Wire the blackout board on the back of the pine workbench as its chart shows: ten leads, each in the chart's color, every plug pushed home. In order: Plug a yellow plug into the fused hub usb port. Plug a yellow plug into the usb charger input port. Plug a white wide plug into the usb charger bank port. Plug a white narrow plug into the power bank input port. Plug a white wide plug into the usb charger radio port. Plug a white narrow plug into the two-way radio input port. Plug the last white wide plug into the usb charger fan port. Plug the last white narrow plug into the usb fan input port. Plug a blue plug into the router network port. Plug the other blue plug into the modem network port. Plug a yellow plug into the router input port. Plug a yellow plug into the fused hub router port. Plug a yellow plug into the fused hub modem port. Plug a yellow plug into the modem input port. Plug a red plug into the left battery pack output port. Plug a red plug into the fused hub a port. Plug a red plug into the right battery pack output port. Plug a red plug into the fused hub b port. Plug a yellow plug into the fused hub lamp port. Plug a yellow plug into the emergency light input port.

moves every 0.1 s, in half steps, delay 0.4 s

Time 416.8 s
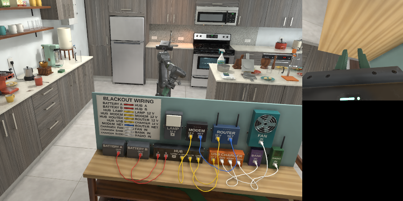C523 R527687705455587478545500411022e527624805

R566578461499522498500
R568578461499522498500
R568578461500522500500
R568576461500522500500
R564572464499520498500
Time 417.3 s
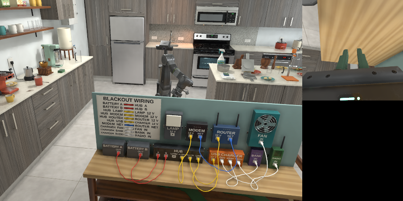C523 R544706696452586486528500404022e540626784

R562566464499518498500
R557556468499518498500
R550546472499516498500
R538532480499510498500
R523520487498506501500
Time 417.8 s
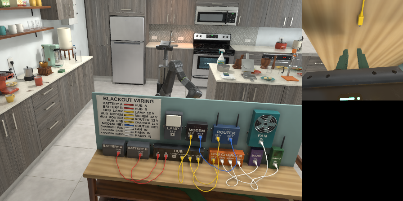C523 R562726685450586496508501400022e557636763

R509508495
hold
hold
hold
hold
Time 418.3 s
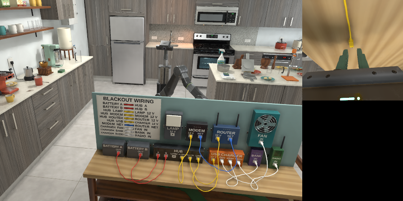C523 R571734680449586500499500400022e565643754

hold
R499496502
R497496503
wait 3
R495506504
R489516503
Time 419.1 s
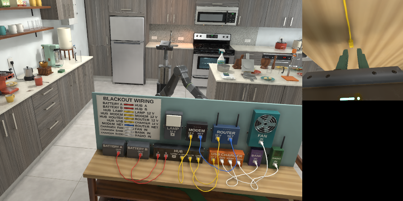C523 R571734680450586500499500400022e564643755

R485526505
R483532505501500498500
R487532506
R492526502
R499520502
R499512502
